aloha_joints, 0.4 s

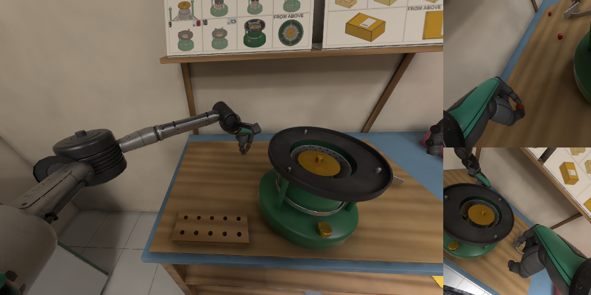R joints 85 79 -46 122 90 -83 23, 448 -270 278, 0 0 -100, 94 33 0, 21, tips 15 22 124, 15 72 126, 6 43 74, -10 40 66, -21 39 59. L joints 87 33 -82 76 67 -55 23, 661 99 64, 0 0 -100, -91 41 0, 4, tips 15 -32 125, 16 -57 126, 6 -44 64, -10 -42 57, -22 -40 52. Torso joints 219. Base. Head 17 29. Camera 156 27 463, 75 26 -60, 29 -96 -5
[1.523, 0.577, -1.425, 1.330, 1.168, -0.955, 0.396, 0.04, 0.015, -0.032, 0.125, 0.016, -0.057, 0.126, 0.006, -0.044, 0.064, -0.010, -0.042, 0.057, -0.022, -0.040, 0.052, 1.489, 1.384, -0.802, 2.129, 1.571, -1.454, 0.403, 0.21, 0.015, 0.022, 0.124, 0.015, 0.072, 0.126, 0.006, 0.043, 0.074, -0.010, 0.040, 0.066, -0.021, 0.039, 0.059, 0.219, 0.000, 0.000, 0.000, 0.301, 0.500]

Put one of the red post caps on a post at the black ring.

[1.605, 0.823, -1.423, 1.768, 1.023, -1.208, 0.881, 0.00, 0.016, -0.042, 0.122, 0.018, -0.048, 0.123, 0.006, -0.045, 0.063, -0.010, -0.042, 0.056, -0.021, -0.041, 0.051, 1.487, 1.385, -0.803, 2.130, 1.570, -1.451, 0.402, 0.21, 0.014, 0.022, 0.124, 0.015, 0.072, 0.125, 0.006, 0.043, 0.074, -0.011, 0.040, 0.066, -0.021, 0.039, 0.059, 0.220, 0.000, 0.000, 0.000, 0.300, 0.500]
